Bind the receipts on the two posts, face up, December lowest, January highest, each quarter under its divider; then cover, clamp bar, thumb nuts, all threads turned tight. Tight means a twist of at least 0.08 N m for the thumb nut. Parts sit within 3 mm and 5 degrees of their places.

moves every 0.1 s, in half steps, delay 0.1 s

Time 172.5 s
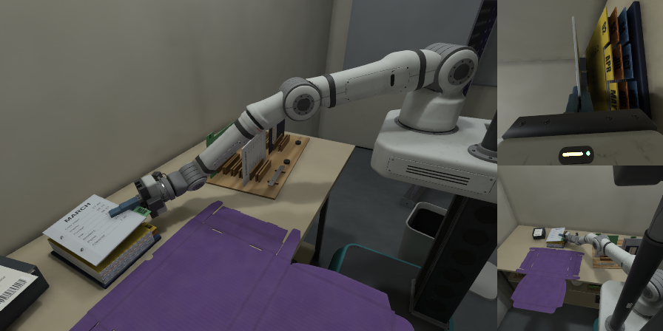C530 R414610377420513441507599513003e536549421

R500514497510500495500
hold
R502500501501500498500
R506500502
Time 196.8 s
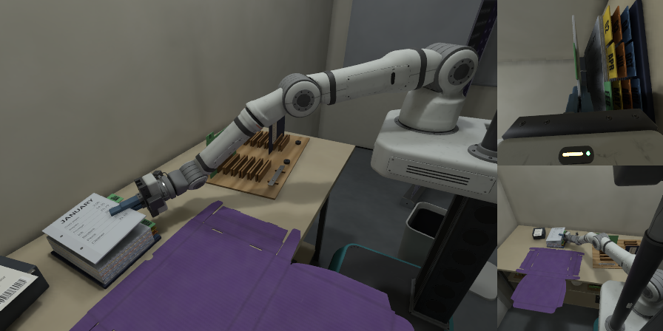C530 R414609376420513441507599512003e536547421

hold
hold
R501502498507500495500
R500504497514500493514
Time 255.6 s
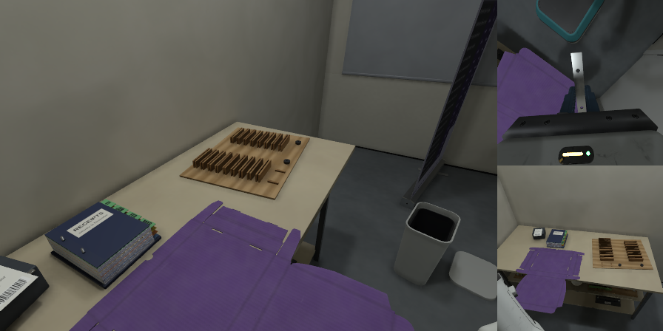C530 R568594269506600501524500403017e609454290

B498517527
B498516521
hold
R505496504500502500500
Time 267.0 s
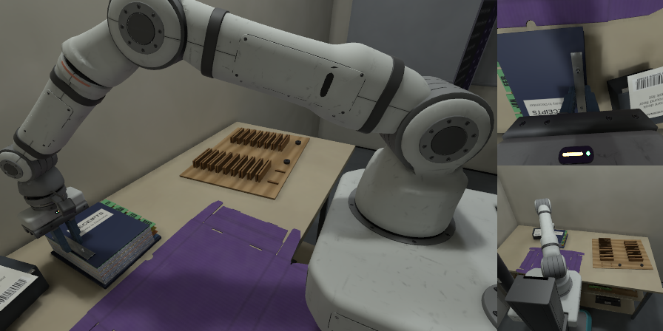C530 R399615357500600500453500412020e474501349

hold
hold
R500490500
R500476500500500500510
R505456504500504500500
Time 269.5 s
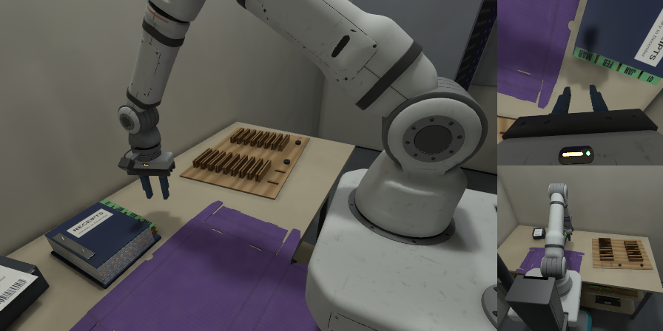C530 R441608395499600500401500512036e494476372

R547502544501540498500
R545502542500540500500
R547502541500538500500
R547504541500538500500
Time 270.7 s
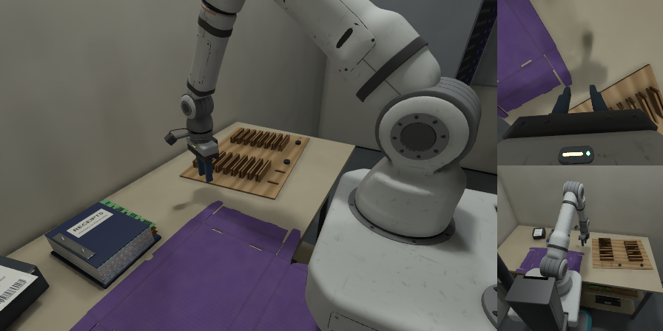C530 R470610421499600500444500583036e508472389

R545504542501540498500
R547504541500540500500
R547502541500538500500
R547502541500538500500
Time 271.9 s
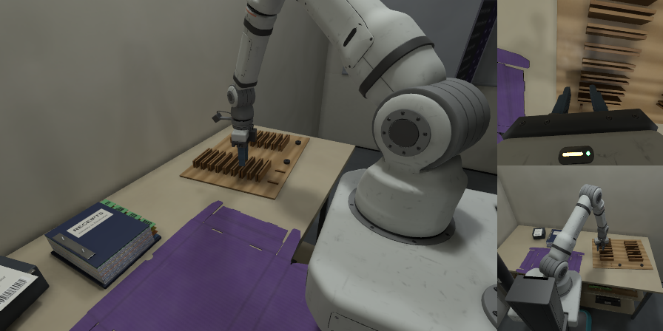C530 R499612447499600500524500597036e525474406

R550504543500538500500
R548502542500538500500
R548502542500538500500
R548502542501538498500
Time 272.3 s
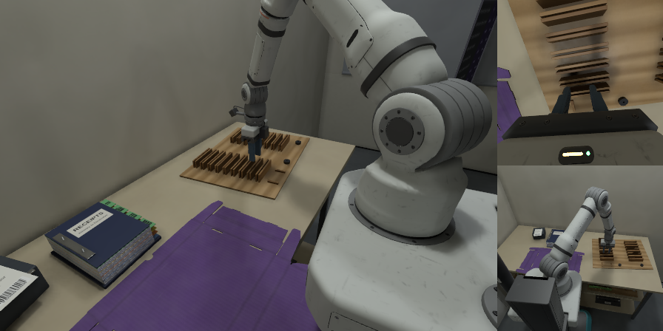C530 R509613456499600500550500586036e532475411

R548504542501540498500
R548504542500540500500
R548502542500538500500
R548502542500538500500
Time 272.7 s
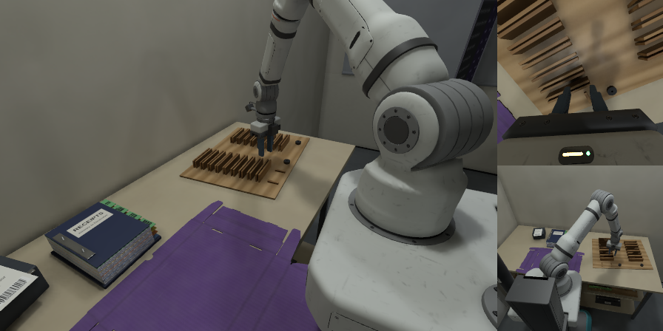C530 R518613465500600500573500569036e538478416

R547502541500538500500
R547502541500540500500
R547502541500538500500
R547502541500536500500
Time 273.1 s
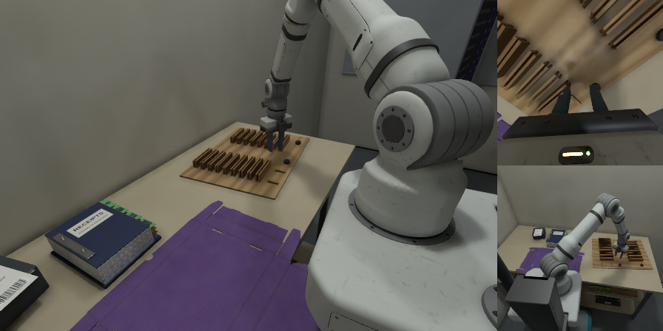C530 R528614474500600500589500546036e544481420

R542504537500534500500
R530512526500526500500
R518516516500516500500
R509516508
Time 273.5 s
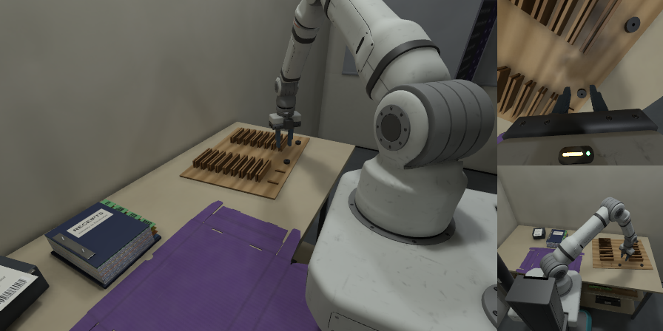C530 R536615481500600500597500524036e550484423

R505508504
R502502501501502498500
hold
R500500500500500500500
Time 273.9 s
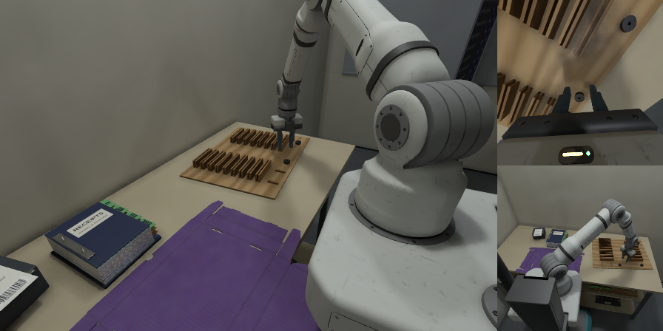C530 R538617482500600500598500520036e550486425

R500500500
hold
hold
hold
R503512479
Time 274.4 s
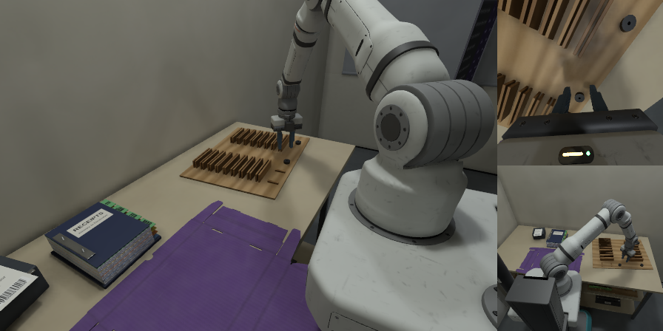C530 R538617482500600500598500520036e550487425

R506528457
R506538450
R504540459
R504538474
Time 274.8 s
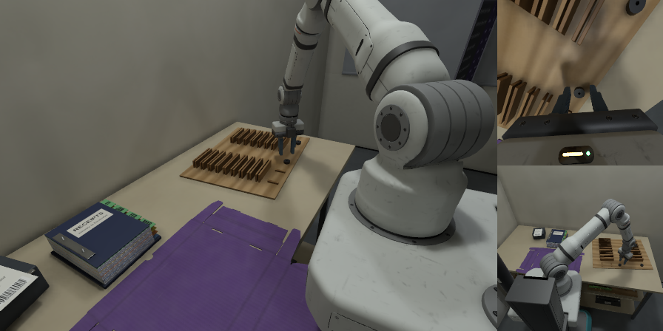C530 R539622476500600500598500520036e550486424

R501532487
R501518496
hold
hold
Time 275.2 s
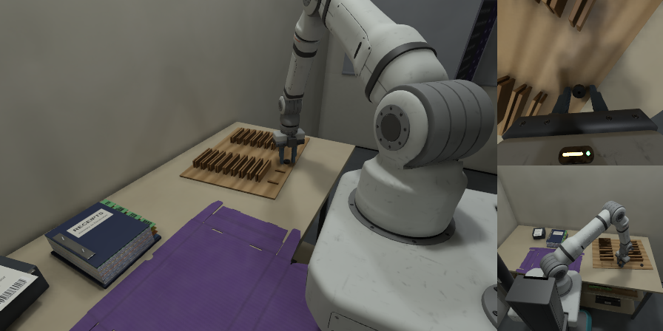C530 R539628472500600500598500520036e549489426

R500500500
R500500500500500500464
hold
hold
hold
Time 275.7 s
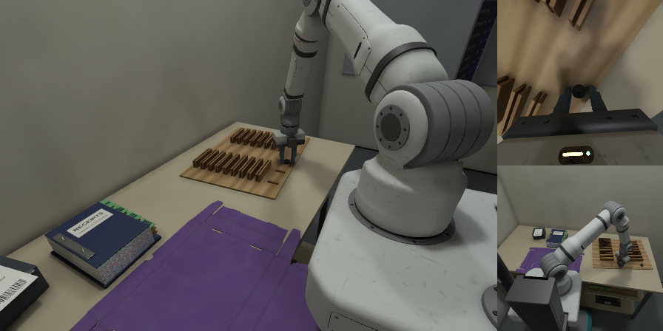C530 R539628472500600500598500520029e549489426

hold
hold
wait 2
R500470500
R497438500500498500500
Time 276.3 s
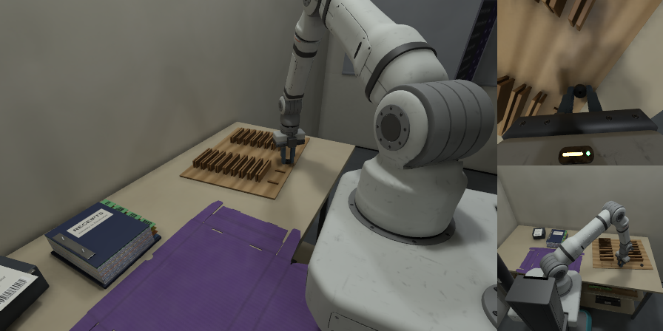C530 R539628472500600500598500520023e549489426

R488408492500494500500
R476404482500490500500
R454424465500478500500
R433454449500468500500
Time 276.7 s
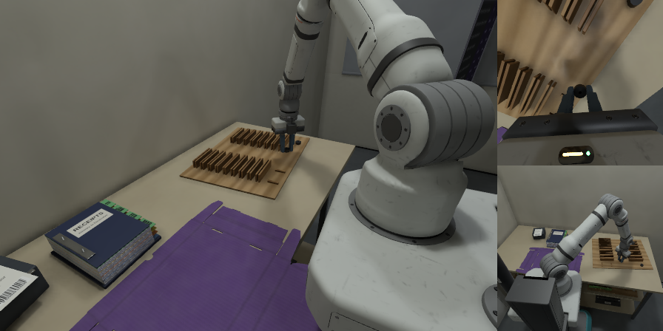C530 R537612470500600501597500524023e549477418

R418480442498462499500
R412492439498462499500
R414500438499460502500
R415500436499460502500
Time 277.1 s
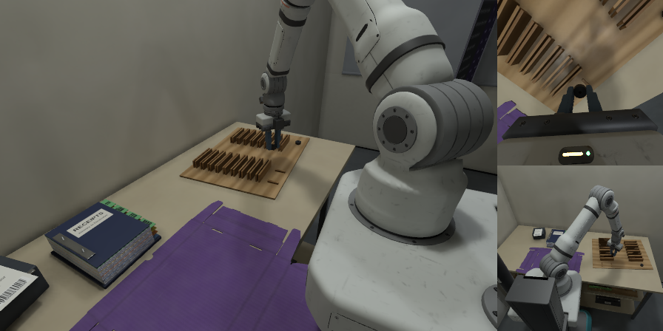C530 R521606459501600500588499547023e540470410

R416500438500462500500
R416500438500462500500
R417500441499460502500
R417500441499460502500
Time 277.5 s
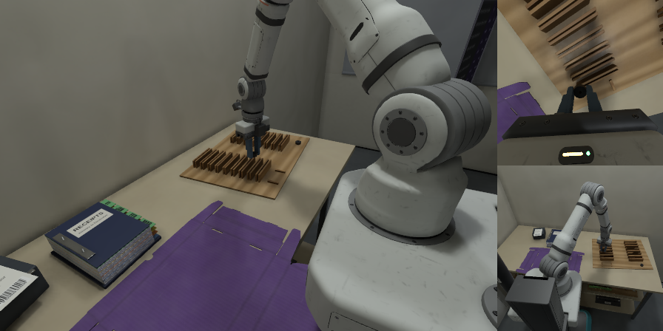C530 R504606446501600500571499570023e529469403

R418500439500462500500
R418500439500462500500
R418498439499460502500
R418500442499460502500
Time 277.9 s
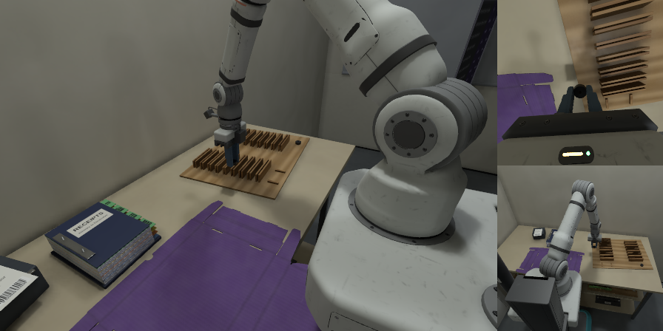C530 R487606433501600500549499587023e519468396

R418500442500460500500
R419500440500462500500
R419498440500462500500
R419498440499460502500
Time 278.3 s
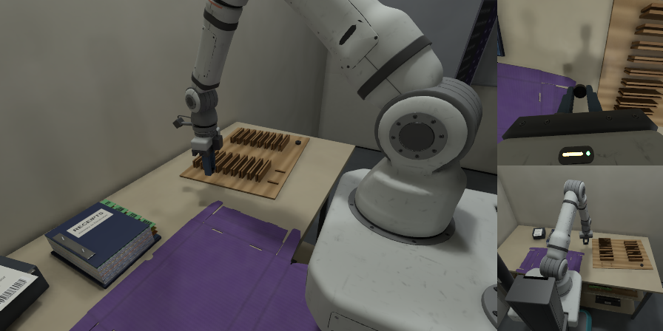C530 R470606421501600500522500598023e509470388

R419500440499460502500
R419500440500462500500
R419500440500462500500
R419498440500460500500
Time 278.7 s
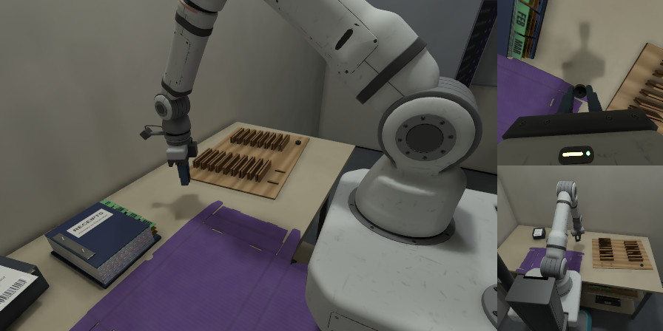C530 R454606409500600500494500600023e501473380

R421500442499460502500
R421500442499462502500
R419500440499462502500
R418498439502460501500
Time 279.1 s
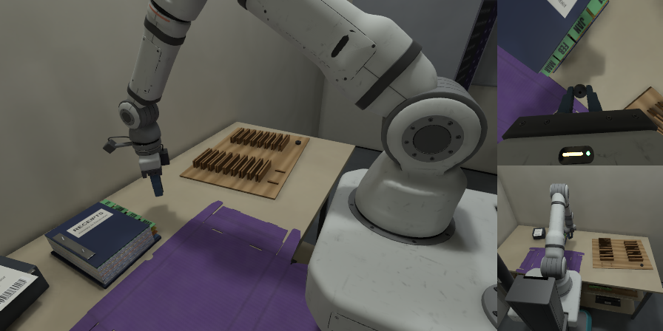C530 R437606396500600500466500594023e493477372

R417498441502460501500
R419500440500462500500
R418500439500462500500
R416500438499460502500
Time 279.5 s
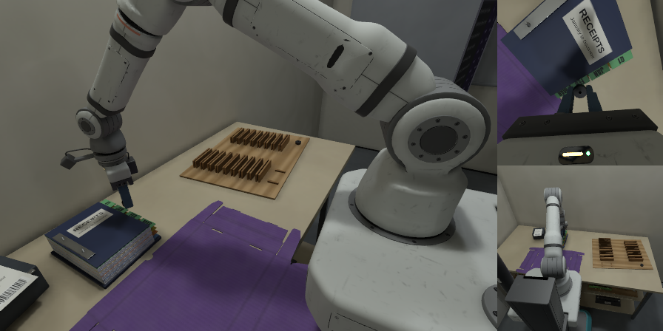C530 R420606384500600500441500581023e485484364

R416498438499460502500
R418500439500462500500
R419500440500464500500
R425502446502466501500
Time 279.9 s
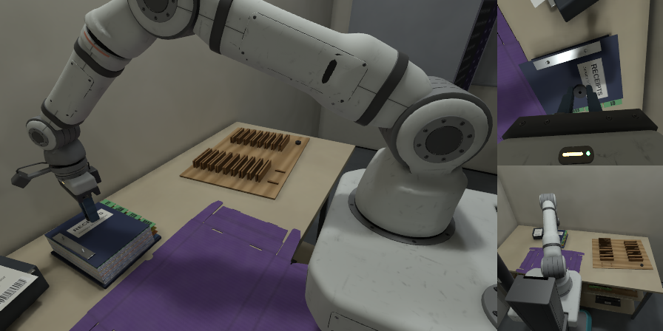C530 R403606371501600500421500561023e478494356

R446508461500476503500
R469516478499486502500
R487516491499492502500
R494510495
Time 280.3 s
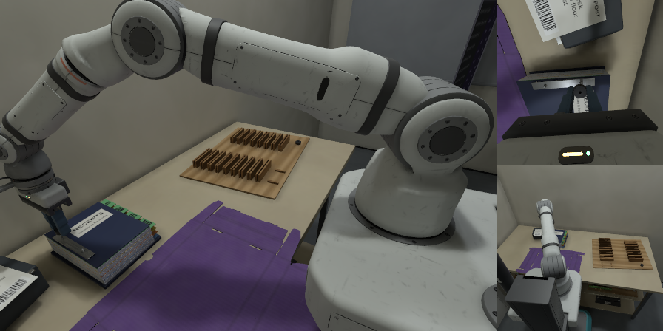C530 R391608362500600500411500546023e473506351

hold
hold
hold
hold
R500502500
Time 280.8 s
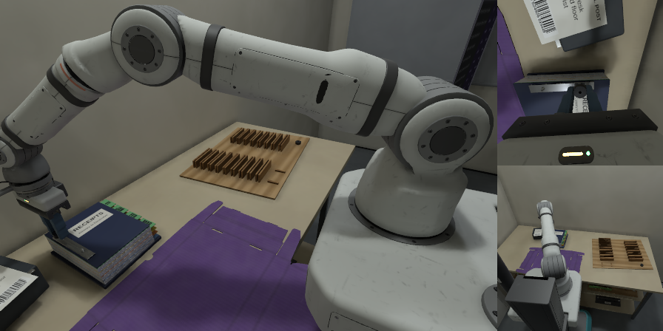C530 R390609361500600500410500544023e472507351

R500504500
R500506500
R500506500
R500508500
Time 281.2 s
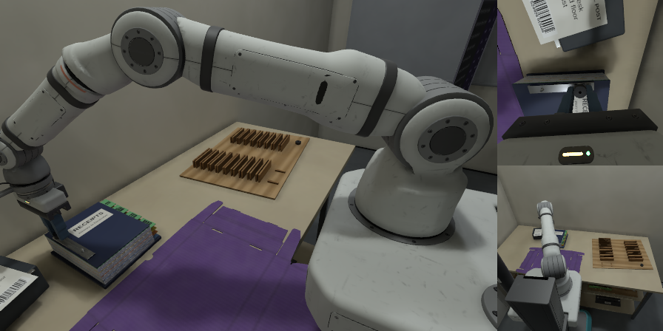C530 R390610361500600500410500544023e472508351

R500510500
R500512500
R501508498
R501500498
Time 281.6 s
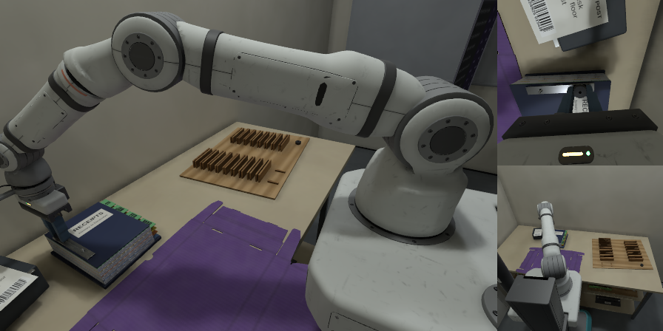C530 R390612362500600500410500544023e472509351

hold
hold
hold
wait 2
R501500498500522500507
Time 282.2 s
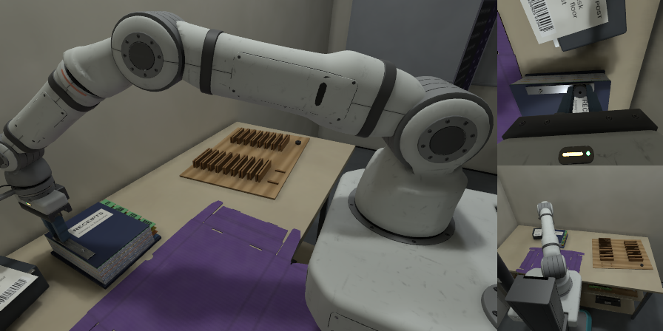C530 R390612362500600500410500544023e472509351

R501500498500560500500
R501502498500588500500
R501504498500598500500
R501504498499600502500
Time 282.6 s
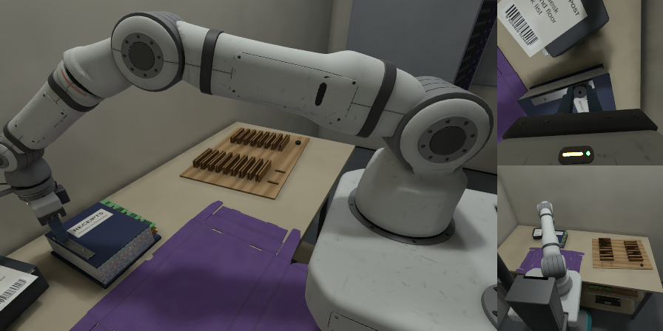C530 R390612362500600500431500573023e472509351

R501504498499600502500
R500504500497600500500
R500504500498602499500
R500504500498602499500
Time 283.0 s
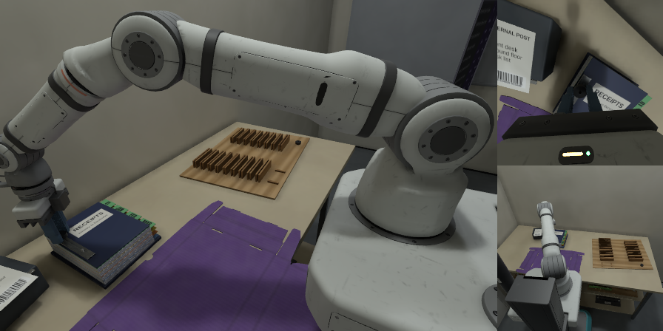C530 R390612362500600500495500600024e472509351

R500504500499600502500
R500504500499600502500
R500504500497602500500
R500504500497602500500
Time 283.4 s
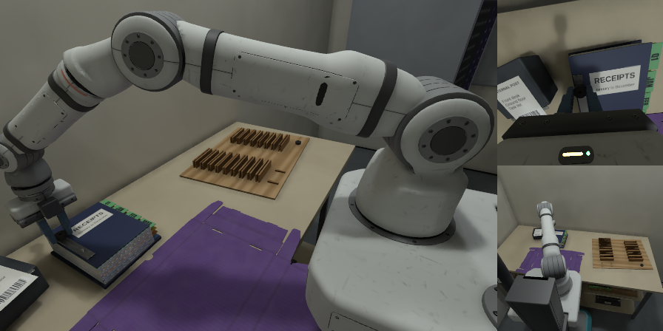C530 R390612361500600500562500578024e472509351

R500504500497600500500
R500504500500600500500
R500504500500600500500
R500504500499602502500
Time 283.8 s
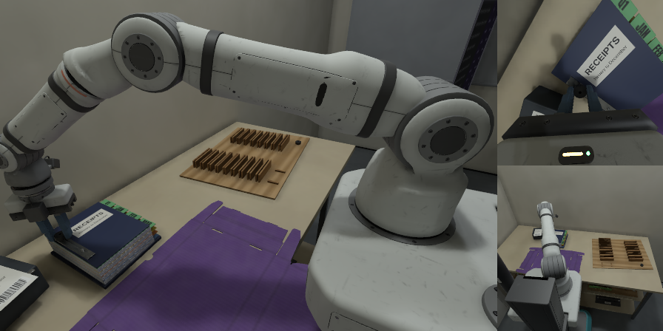C530 R390612361500600500598500518024e472509351

R502504501499602502500
R502504501499600502500
R502504501497600500500
R502502501497602500500
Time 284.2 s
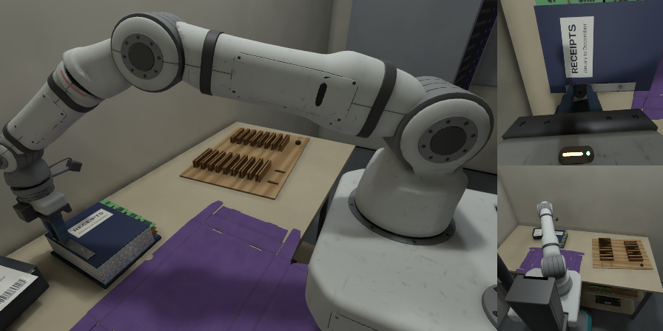C530 R390612361500600500586500449024e472509351

R503504500500602500500
R503504500500600500500
R503504500498578499500
R503504500498542499500
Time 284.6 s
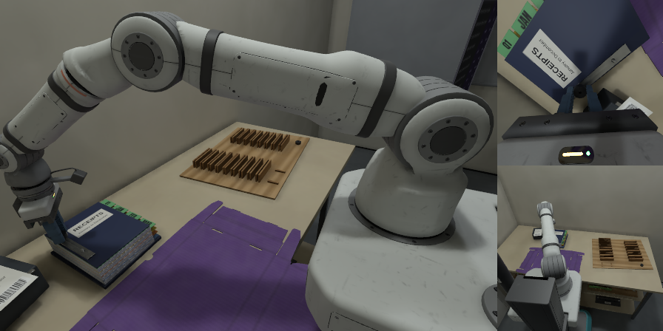C530 R390612361499600500531500405024e472509351

hold
hold
hold
R500500500500500500500
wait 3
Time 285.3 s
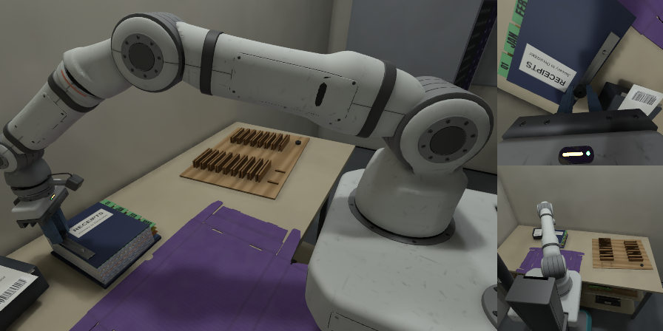C530 R390612361500600500513500401024e472509351

R500500500500500500510
R500500500500500500508
hold
hold
hold
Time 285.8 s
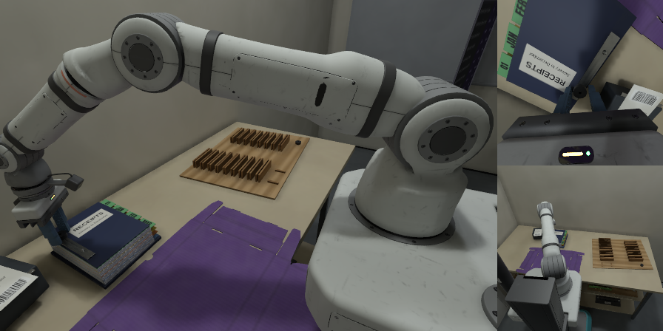C530 R390612361500600500513500401032e472509351

R501502498
R503504500500482500500
R503504500500442500500
R500500500501406498500
R500498500501390498500
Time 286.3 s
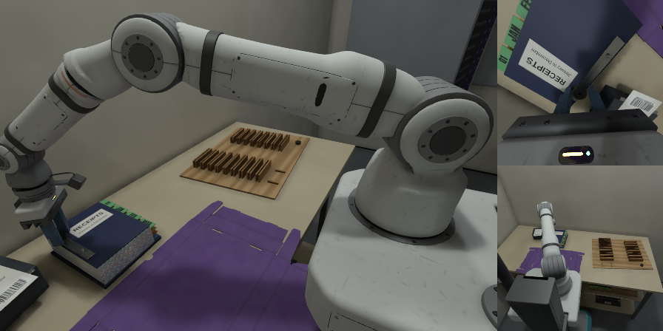C530 R390613361500600500530500405032e472509351

R501500498500388500500
R501500498500388500500
R500500500500386500500
R500498500500386500500
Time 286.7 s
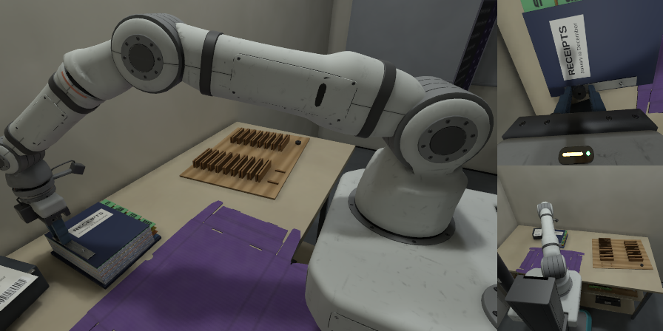C530 R390613361500600500589500454032e472510351

R502500501502388501500
R500498500502388501500
R500500500501388498500
R500500500501386498500
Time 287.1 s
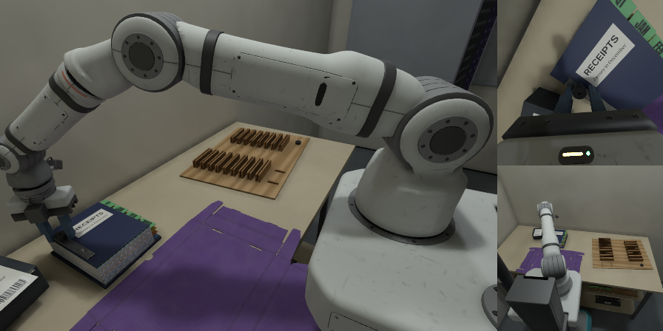C530 R390613361499600500594501533032e472509351

R500500500501386498500
R501498498500388500500
R501500498500388500500
R500500500502388501500
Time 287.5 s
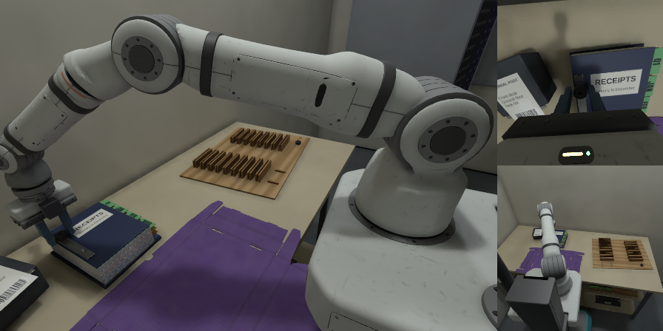C530 R390613361500600500541500591032e472510351

R500500500502388501500
R500498500501388498500
R502498501501386498500
R500500500502386501500
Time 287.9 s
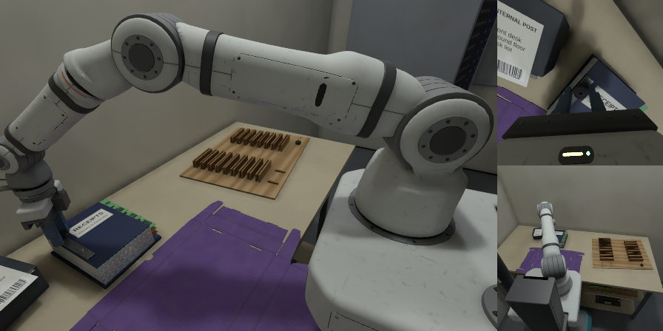C530 R390613361500600500463500593032e472510351

R500500500502388501500
R500498500501388498500
R500500500501388498500
R500500500500388500500
